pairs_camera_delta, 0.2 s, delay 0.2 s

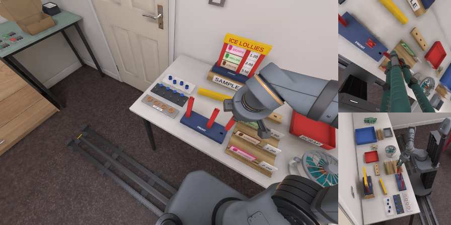R 272 7 555, 24 19 95, 48 -88 5, 25. Base. Camera 670, 0 -54 -84

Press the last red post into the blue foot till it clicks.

position x=-10 y=+16 z=+19 rotation rx=+0.0 ry=-0.9 rz=+0.1 grip=-25 | base forward=+0 left=+0 turn_left=+0.0
